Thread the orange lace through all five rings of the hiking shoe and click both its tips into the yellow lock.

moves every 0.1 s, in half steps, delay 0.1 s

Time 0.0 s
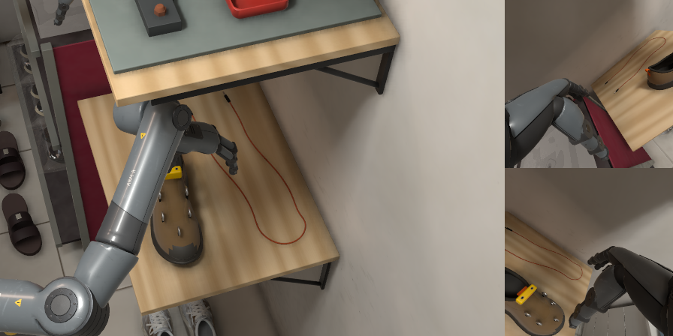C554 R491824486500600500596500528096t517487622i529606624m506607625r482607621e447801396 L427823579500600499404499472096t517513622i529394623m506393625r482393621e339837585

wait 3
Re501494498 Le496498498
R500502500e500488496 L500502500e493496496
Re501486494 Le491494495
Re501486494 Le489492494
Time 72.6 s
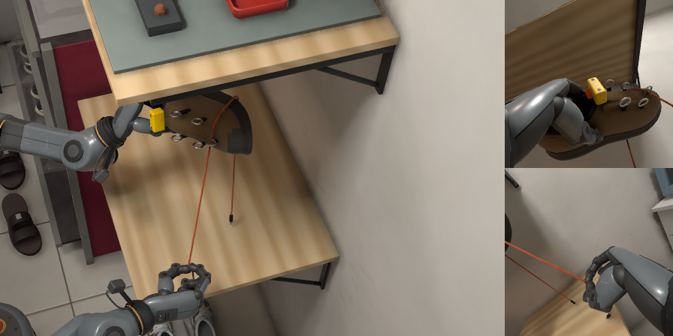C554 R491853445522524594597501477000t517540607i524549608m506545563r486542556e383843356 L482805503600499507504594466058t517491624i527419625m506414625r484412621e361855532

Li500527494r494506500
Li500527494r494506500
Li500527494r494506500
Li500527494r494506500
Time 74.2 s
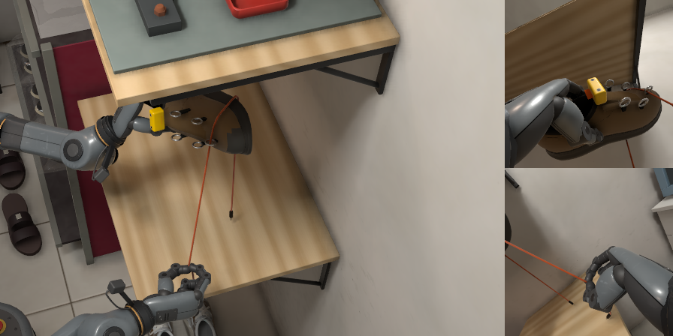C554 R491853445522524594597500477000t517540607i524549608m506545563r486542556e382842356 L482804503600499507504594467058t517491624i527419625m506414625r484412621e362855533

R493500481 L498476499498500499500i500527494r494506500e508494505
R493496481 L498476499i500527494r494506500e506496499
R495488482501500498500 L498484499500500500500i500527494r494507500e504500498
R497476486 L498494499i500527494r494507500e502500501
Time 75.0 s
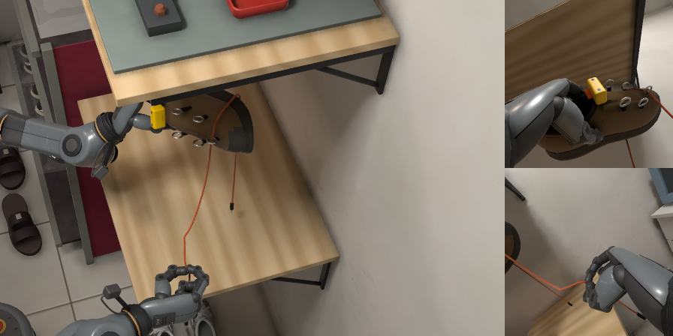C554 R490840440521521596598500479000t517540607i524549608m506545563r486542556e383834349 L483805504600501507501595469058t517491624i527419625m506414625r484412621e362854536

R507402507506496499500 L501554503506502502500i500527494r494506500
R508398505506494499500 L502558501506504502500i500527494r494506500
R507398504507494500500e534428477 L502554501506504502500i500527494r494506500
R507396504508496498500e531430482 L502556501506502502500i500527494r494506500
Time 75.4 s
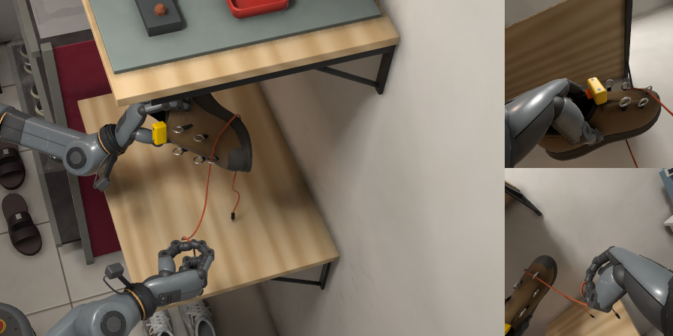C554 R492818442517516597599501483000t517540607i524549608m506545563r486542556e391819343 L483818504600503504499596474058t517491624i527419625m506414625r484412621e360853540

R507398507507496497500 L501554503506502502500i500527494r494506500
R509400508507494497500 L501554503505504503500i500527494r494506500
R511408512506494499500 L503548502505504503500i500527494r494506500
R514418519506496499500 L504542501508504503500i500527494r494506500
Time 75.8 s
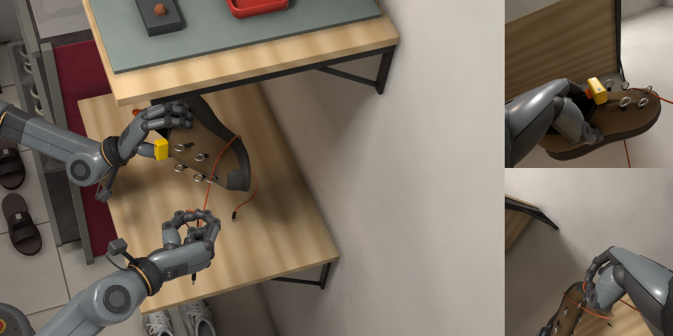C554 R493796444512512599599500487000t517540607i524549608m506545563r486542556e397804341 L484830504600505502496597478058t517491624i527419625m506414625r484412621e359852543

R517430525506496499500 L504530501511506502500i500527494r494506500
R520446535503496499500 L504520498511506502500i500527494r494506500
R524460544501494498500 L505510496512506503500i500527494r494506500
R525470553501494498500 L507504497512508503500i500527494r494506500
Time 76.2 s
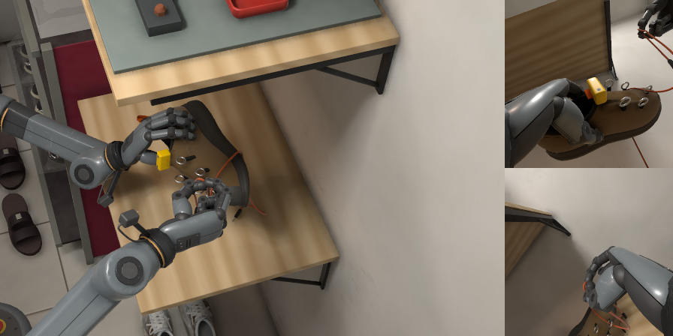C554 R498784452508509599600500492000t517540607i524549608m506545563r486542556e407796345 L485836504600508499492599487058t518491624i527419625m506414625r484412621e360850546

R524480554500496500500 L507496497512508503500i500527494r494506500
R520486554500496500500 L505494496511506502500i500527494r494506500
R511488553500496500500 L502494497509506501500i500527494r494506500
R501490549 L501496498506504499500i500527494r494506500
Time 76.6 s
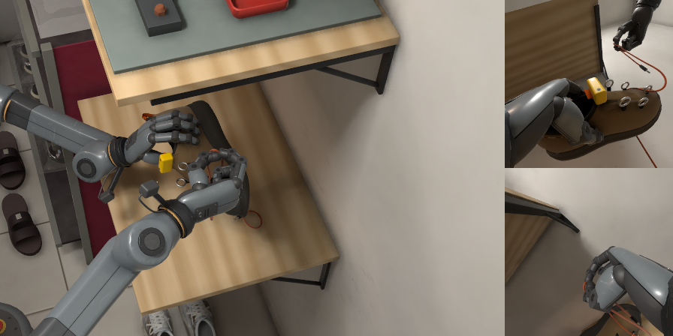C554 R502780464505508600600500495000t517540607i524549608m506545563r486542556e417796352 L487836503599511494489599496058t518491624i527419625m506414625r484412621e361847550

R495494544 L501496498503502499500i500527494r494506500
R487496542 Li500527494r494506500
R481500536500498500500 Li500527494r494506500
R477500531 L497496501501500498500i500527494r494506500
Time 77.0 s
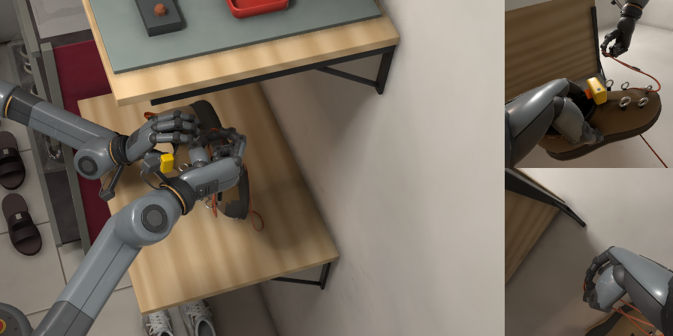C554 R501780473504508600600500496000t517540607i524548608m506545563r486542556e423801357 L487836503599511493489599497058t518491624i527419625m506414625r484412621e362846550

R475500527 Li500527494r494506500
R474502521 Li500527494r494506500
R475502517 L498498499i500527494r494506500
R478502512 Li500527494r494506500
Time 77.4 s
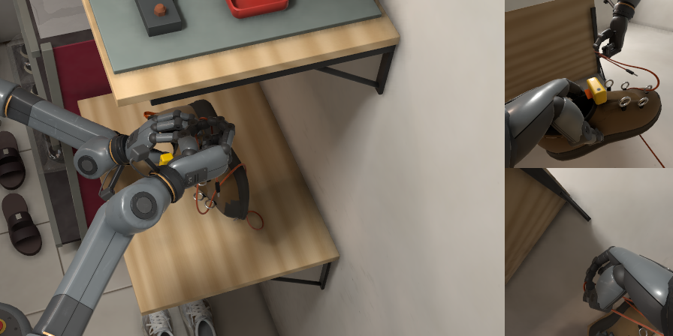C554 R496780478504508600600500496000t517540607i524548608m506545563r486542556e424805359 L487836503599511493489599498058t518491624i527419625m506414625r484412621e362846551

R483502508 Li500527494r494506500
R488502504 Li500527494r494506500
R492500502 Li500527494r494506500
Li500527494r494506500
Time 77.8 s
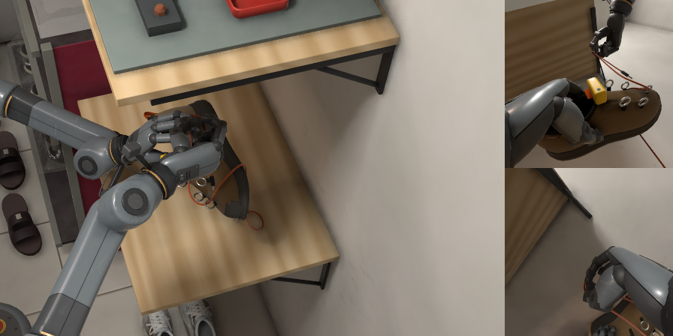C554 R493781479504508600600500496000t517540607i524548608m506545563r486542556e424807359 L487836503599511493489599498058t518491624i527419625m506414625r484412621e362846551

Li500527494r494506500
Lt505449484i500527494r494506500
Li500527494r494506500
Li500527494r494506500
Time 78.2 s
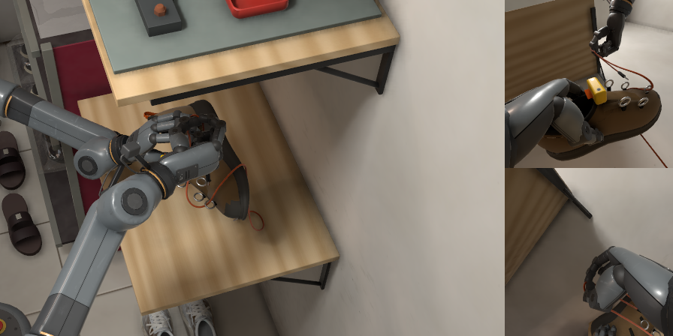C554 R493781479504508600600500496000t517540607i524548608m506545563r486542556e424807359 L487836503599511493489599498058t517491624i527419625m506414625r484412621e362846551

Li500527494r494506500
Li500527494r494506500
Li500527494r494506500
Li500527494r494506500
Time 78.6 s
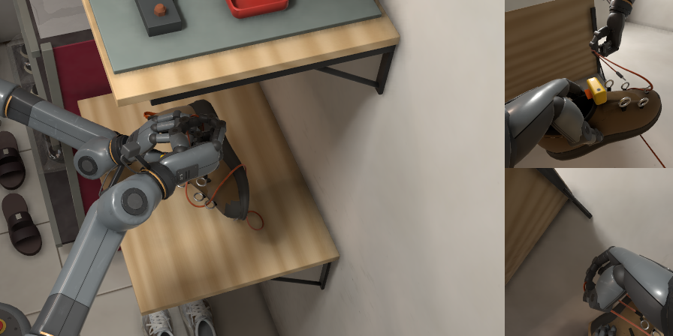C554 R493781479504508600600500496000t517540607i524548608m506545563r486542556e424807359 L487836503599511493489599498058t517491624i527419625m506414625r484412621e362846551

Li500527494r494506500
Li500527494r494506500
Li500527494r494506500
Li500527494r494506500
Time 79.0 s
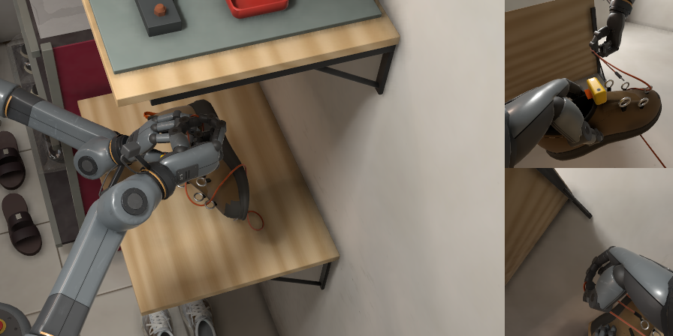C554 R493781479504508600600500496000t517540607i524548608m506545563r486542556e424806359 L487836503599511493489599498058t517491624i527419625m506414625r484412621e362846551

Li500527494r494506500
Li500527494r494506500
Li500527494r494506500
Li500527494r494506500
